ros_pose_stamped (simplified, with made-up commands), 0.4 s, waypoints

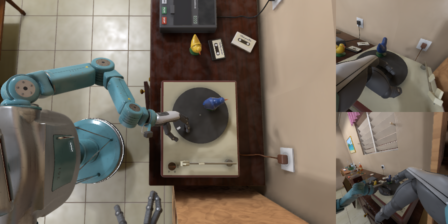R 459 -108 338, -17 79 -59, 93 33 17, 96, tips 15 -12 123, 21 106 124, 4 106 125. L 611 89 136, 46 -65 -60, -76 -64 11, 40, tips 15 -19 124, 21 -74 126, 4 -74 126. Camera 558 76 1015, 1 11 -99, 100 -3 0
right_pose: {position: {x: 0.4588, y: -0.1077, z: 0.3379}, orientation: {x: -0.482, y: -0.751, z: -0.318, w: 0.320}}
right_gripper: {position: 0.0960}
right_thumb: {thumb_x: 0.0150, thumb_y: -0.0120, thumb_z: 0.1231}
right_index: {index_x: 0.0212, index_y: 0.1056, index_z: 0.1243}
right_middle: {middle_x: 0.0040, middle_y: 0.1063, middle_z: 0.1253}
left_pose: {position: {x: 0.6112, y: 0.0892, z: 0.1356}, orientation: {x: 0.821, y: -0.357, z: 0.380, w: 0.232}}
left_gripper: {position: 0.0399}
left_thumb: {thumb_x: 0.0148, thumb_y: -0.0193, thumb_z: 0.1245}
left_index: {index_x: 0.0211, index_y: -0.0742, index_z: 0.1256}
left_middle: {middle_x: 0.0040, middle_y: -0.0743, middle_z: 0.1255}

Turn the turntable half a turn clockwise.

right_pose: {position: {x: 0.4588, y: -0.1076, z: 0.3379}, orientation: {x: -0.482, y: -0.751, z: -0.318, w: 0.321}}
left_pose: {position: {x: 0.6071, y: 0.0938, z: 0.1326}, orientation: {x: 0.821, y: -0.357, z: 0.380, w: 0.231}}
left_gripper: {position: 0.0403}
left_thumb: {thumb_x: 0.0148, thumb_y: -0.0191, thumb_z: 0.1245}
left_index: {index_x: 0.0211, index_y: -0.0748, index_z: 0.1258}
left_middle: {middle_x: 0.0040, middle_y: -0.0745, middle_z: 0.1256}
